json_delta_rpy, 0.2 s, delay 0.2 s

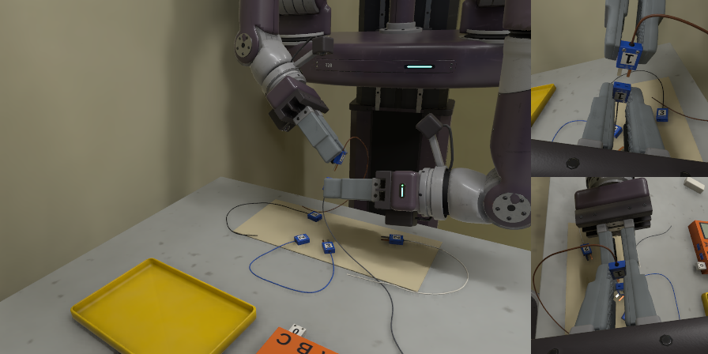R 377 -14 138, 36 70 -62, 91 -10 41, 15. L 399 -2 89, -6 -99 -14, -90 12 -43, 15. Camera 924 159 356, -81 -43 -41, -44 89 -6

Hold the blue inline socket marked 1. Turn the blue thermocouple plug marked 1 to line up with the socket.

{"right": {"grip": 0.00}, "left": {"position": {"x": -0.4, "y": 0.1, "z": 0.0}, "rotation": {"roll": -0.5, "pitch": 0.1, "yaw": 0.0}, "grip": 0.00}}
